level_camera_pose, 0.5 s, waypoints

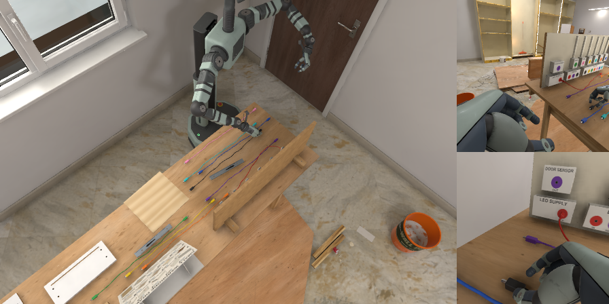R 287 1866 1183, 48 74 47, 70 0 -72, 11, tips 13 23 104, 13 57 105, 5 37 62, -9 34 55. L 538 1669 1551, -67 62 -41, -52 0 85, 14, tips 13 -20 105, 13 -58 106, 5 -36 63, -8 -34 55. Base. Camera 1892, 4 88 48, 100 -5 0
R572967546548574547570500428011t500500500i500500500m500500500r500500500 L634917638433562459448500585014t500500500i500500500m500500500r500500500 B500500500

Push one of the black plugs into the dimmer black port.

R573970547548574547571499430003t500505500i500495500m500500501r500500501
